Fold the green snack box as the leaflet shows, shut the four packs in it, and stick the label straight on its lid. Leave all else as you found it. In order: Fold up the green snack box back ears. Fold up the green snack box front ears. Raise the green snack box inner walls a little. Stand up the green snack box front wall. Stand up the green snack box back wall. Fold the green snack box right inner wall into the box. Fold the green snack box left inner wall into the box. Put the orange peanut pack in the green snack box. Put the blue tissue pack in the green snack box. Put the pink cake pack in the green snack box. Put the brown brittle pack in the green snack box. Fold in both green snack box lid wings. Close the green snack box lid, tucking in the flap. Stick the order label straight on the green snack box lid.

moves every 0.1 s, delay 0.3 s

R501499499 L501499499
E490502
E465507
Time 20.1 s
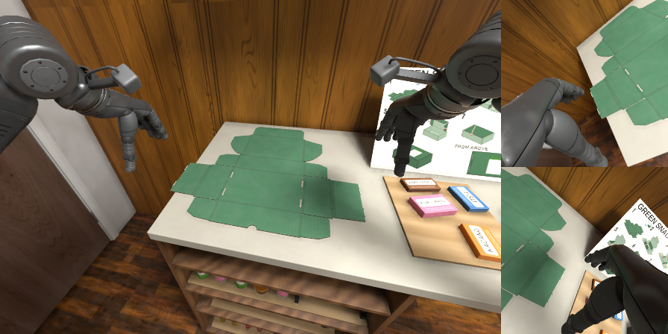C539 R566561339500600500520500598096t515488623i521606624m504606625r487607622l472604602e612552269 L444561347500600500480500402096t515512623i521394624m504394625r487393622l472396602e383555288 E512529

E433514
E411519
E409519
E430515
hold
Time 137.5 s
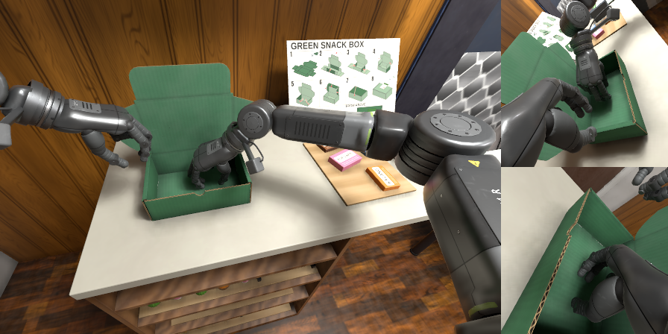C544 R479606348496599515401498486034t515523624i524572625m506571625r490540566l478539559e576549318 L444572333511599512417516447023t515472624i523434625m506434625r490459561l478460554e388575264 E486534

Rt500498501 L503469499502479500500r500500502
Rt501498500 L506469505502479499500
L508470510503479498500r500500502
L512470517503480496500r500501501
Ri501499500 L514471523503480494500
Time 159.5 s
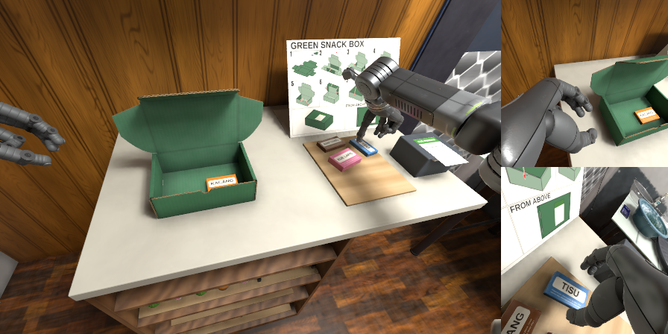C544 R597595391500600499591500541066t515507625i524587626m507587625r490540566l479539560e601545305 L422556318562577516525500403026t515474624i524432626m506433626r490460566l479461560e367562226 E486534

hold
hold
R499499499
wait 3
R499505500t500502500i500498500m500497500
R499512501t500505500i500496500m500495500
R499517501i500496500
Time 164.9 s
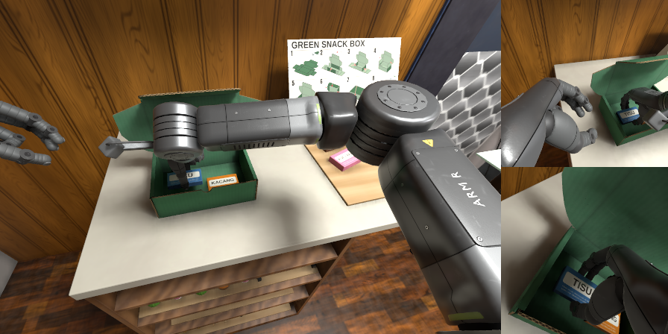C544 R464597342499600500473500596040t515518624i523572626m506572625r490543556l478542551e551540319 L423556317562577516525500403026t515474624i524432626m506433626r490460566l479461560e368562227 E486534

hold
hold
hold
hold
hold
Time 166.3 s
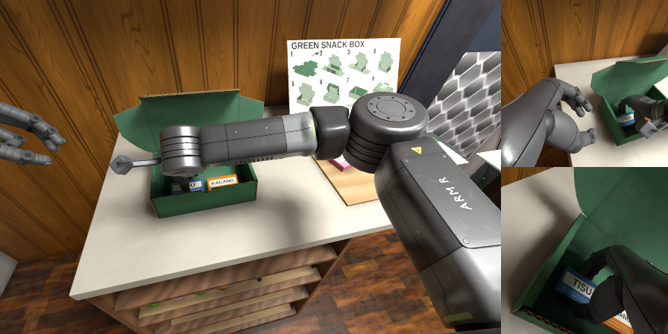C544 R465604343499600500473500596040t515518624i523572626m506572625r490543556l478542551e551544319 L423556318562576516525500403026t515474624i524432626m506433626r490460566l479461560e368562227 E486534

Rt500499500i500502500m500502500
Rt500499500i500503500m500503500
Rt500498500i500503500m500503500
Rt500493500i500509500m500509500r500498503l500499503
Rt500488500i500514500m500513500r500497504
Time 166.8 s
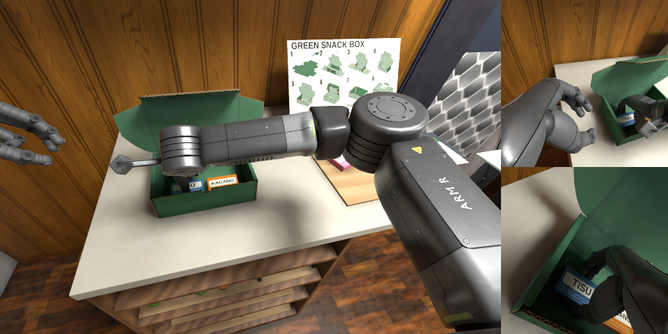C544 R465604343499600500473500596044t515515624i524574626m506574625r490543556l478542551e551544319 L423556318562576516525500403026t515474624i524432626m506433626r490460566l479461560e368562227 E486534

Rt500488500i500514500m500514500r500498506l501498506
Rl500499503
Rl500500503
Rr500500502l500500502
R501491499r500500502
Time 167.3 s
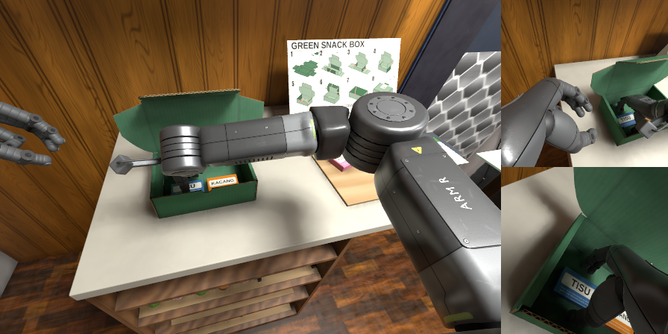C544 R465604343499600500473500596072t515504624i524590626m506589625r490540561l478540555e551544319 L423556318562576516525500403026t515474624i524432626m506433626r490460566l479461560e368562227 E486534

R501477499r500500502
R501462500r500500502l501500501
R502454500r500500502
R509454501500499499500e508475496
R522460502500499498500l500499501
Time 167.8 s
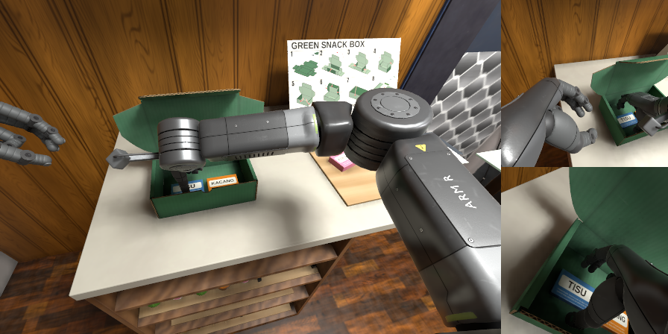C544 R465601343499600500473500596076t515501624i524592626m506592625r490541564l478540558e551543319 L423556318562576516525500403026t515474624i524432626m506433626r490460566l479461560e368562227 E486534

R538471505501498498500
R550484507502497497500
R557495508501497496500
R558499508501497496500e550500491
R557499507501497496500e550501488
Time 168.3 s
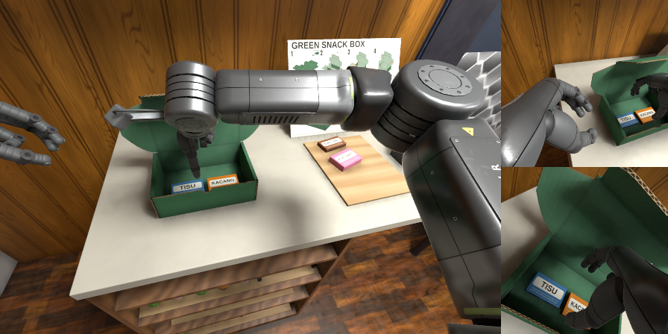C544 R474581344501600501471499596076t515501624i524592626m506592625r490540566l479539559e559533317 L423556318562576516525500403026t515474624i524432626m506433626r490460566l479461560e368562227 E486534

R558499507502496496500e551501484
R558499508502497496500
R558500509502497496500
R557500510501497496500
R557501512501496496500
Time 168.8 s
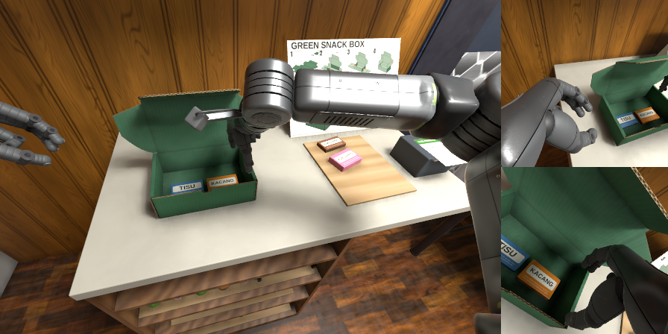C544 R501581348508600504466499594076t515501624i524592626m506592625r490540566l479539560e583534313 L422556318562576516525500403026t515474624i524432626m506433626r490460566l479461560e367562227 E486534

R556501515502496495500e539508475
R556502517502495495500e533506475
R554502520503495494500
R553502521503495494500
R554505522503495494500
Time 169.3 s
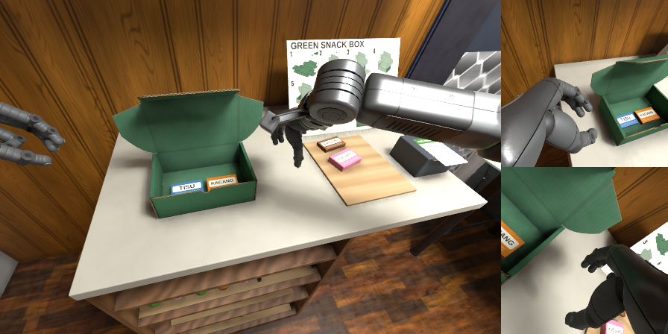C544 R528582354514599508460499592076t515501624i524592626m506592625r490540566l479539560e604538302 L422556318562576516525500403026t515474624i524432626m506433626r490460566l479461560e367562227 E486534

R553504522502495494500
R553503522503495494500
R552503521503495494500
R551508520503496495500
R547515519502496495500e511506486
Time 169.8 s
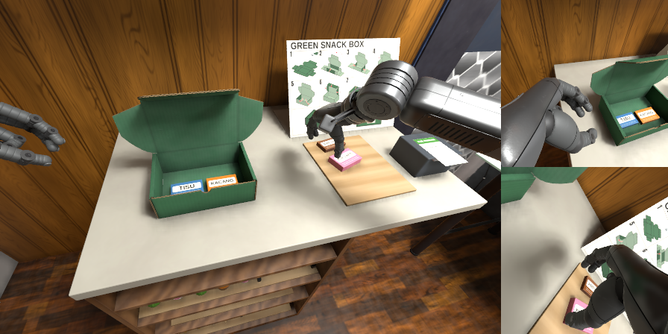C544 R554584365522597513452499588076t515501624i524592626m506592625r490540566l479539560e617542291 L422556318562577516525500403026t515474624i524432626m506433626r490460566l479461560e367562227 E486534

R535523514502497496500
R518528507
R505524501
R500513499
hold
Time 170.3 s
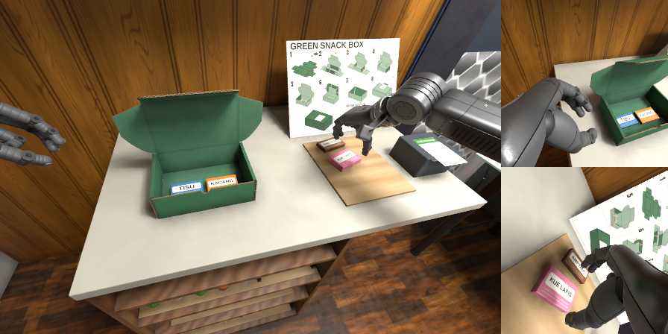C544 R574590374528594518447500585076t515501624i524592626m506592625r490540566l479539560e622546284 L422556318562577516525500403026t515474624i524432626m506433626r490460566l479461560e367562227 E486534

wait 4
R499499499
hold
R499499499
hold
hold
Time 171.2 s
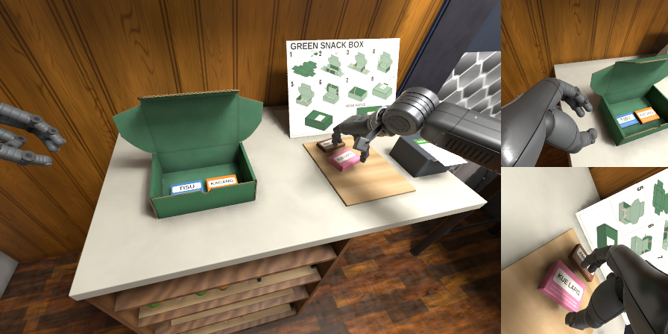C544 R576596375529594518447500585076t515501624i524592626m506592625r490540566l479539560e623548284 L422556318562577516525500403026t515474624i524432626m506433626r490460566l479461560e367562227 E486534

R499506498t500505500i500496500m500495500
R499513498500501500500
R499519498t500505500m500495500
R499517499t500505500i500496500m500495500
R500512499t500505500m500495500
Rt500505500i500496500m500495500
Rt500504500i500496500m500495500
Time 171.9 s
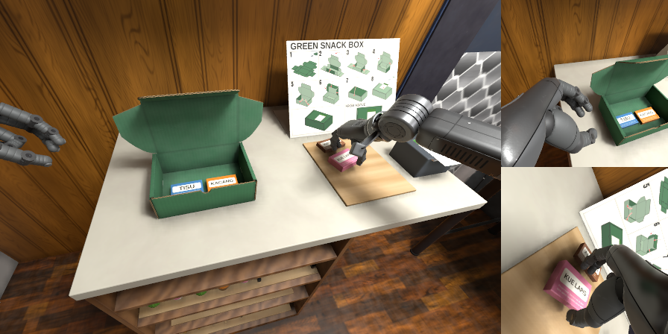C544 R575600374529594518447500585068t515505624i524588626m506587625r490540566l479539560e623549284 L422556318562577516525500403026t515474624i524432626m506433626r490460566l479461560e367562227 E486534

Rt500504500i500496500m500495500
Rt500504500i500496500m500495500
Rt500499500i500495500m500500499
Ri500495500m500501500
Ri500495500
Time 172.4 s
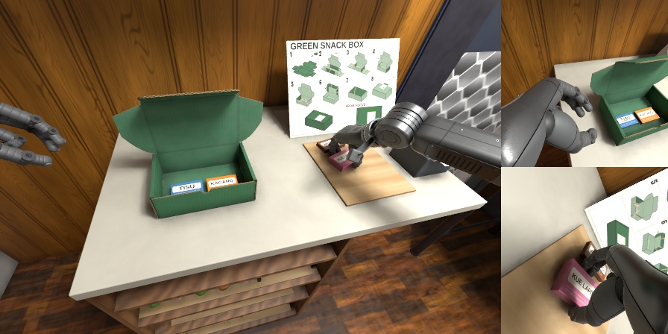C544 R575604374529594518447500585056t515511624i524583626m506581625r490540566l479539560e623550284 L422556318562577516525500403026t515474624i524432626m506433626r490460566l479461560e367562227 E486534

Rt500501500i500499500
Rt501508499i500498499m500497499r500500499l500500499
Rt501514499i500496499m500494499r500500497l501500497
Rt501516498i499493499m500493498
Rr500500497l501501497
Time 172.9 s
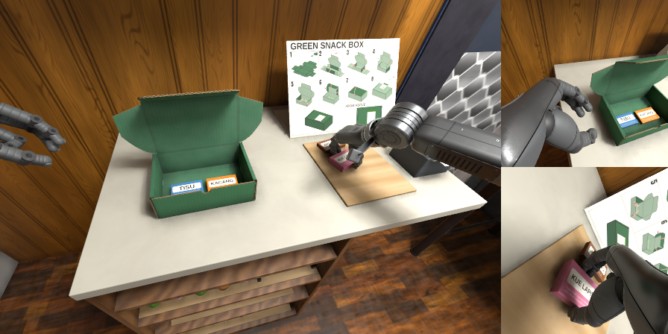C544 R575604374529594518447500585054t515510624i524578626m506580626r490540566l479539560e623550284 L422556318562577516525500403026t515474624i524432626m506433626r490460566l479461560e367562227 E486534

Rt500514498i499491499m500492498r500500497l501501497
Rm500492499
Rr500500497l500500498
Rr500500497l500500498
R500496499
R500483499r500501497l500501498
R498468499500501500500
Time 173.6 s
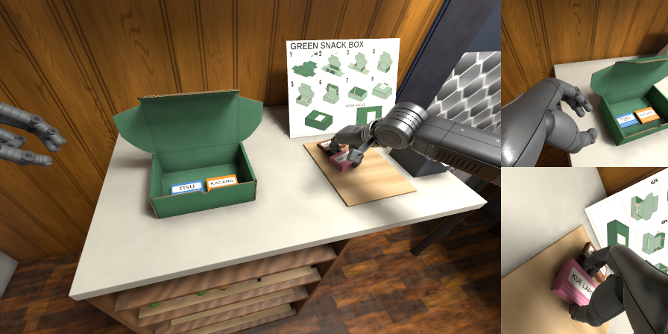C544 R575604374529594518447500585049t515514624i523578625m507578625r490540560l479540554e623550284 L422556318562577516525500403026t515474624i524432626m506433626r490460566l479461560e367562227 E486534

R491456496500502500500e498486502
R481453491500502500500
R466464485500504500500r499501499l500501499
R453478480500505500500
R446489477500506500500
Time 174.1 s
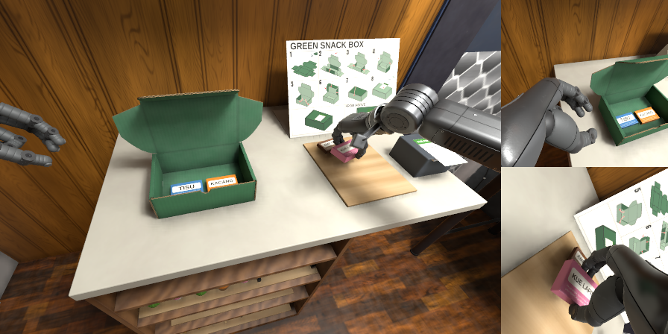C544 R573593374529594517449500586049t515514624i523577625m507578625r491541557l479541552e622548284 L422556318562577516525500403026t515474624i524432626m506433626r490460566l479461560e367562227 E486534

R445492476500506500500
R445494476500506500500e472485527
R445495476500506500500
R445494476500505500500
R445494477499505500500
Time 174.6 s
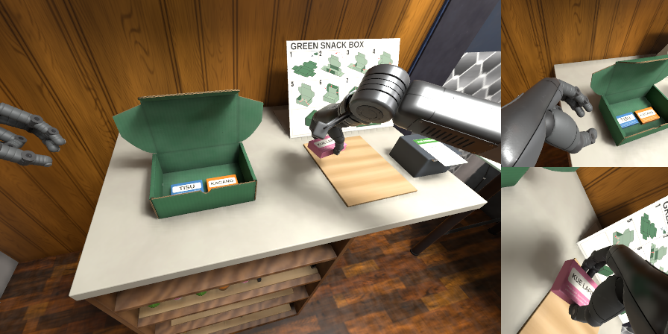C544 R554584365531594515455500590049t515514624i523577625m507578625r490542556l478542551e616542292 L422557318562577516525500403026t515474624i524432626m506433626r490460566l479461560e367562227 E486534

R444496480499505500500
R443497483500505500500e447487528
R443497487500505500500e443488525
R442497490500505500500e441487521
R441498494500504500500
